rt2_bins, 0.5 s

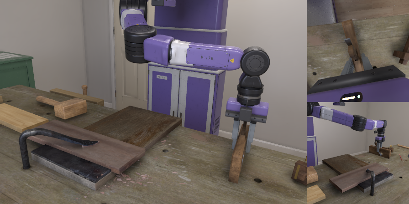R 551 570 50, 0 0 -100, -12 99 0, 29. Camera 1299 701 436, -81 -48 -33, -52 85 2

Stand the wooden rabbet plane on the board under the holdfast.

0 128 128 135 129 128 128 255
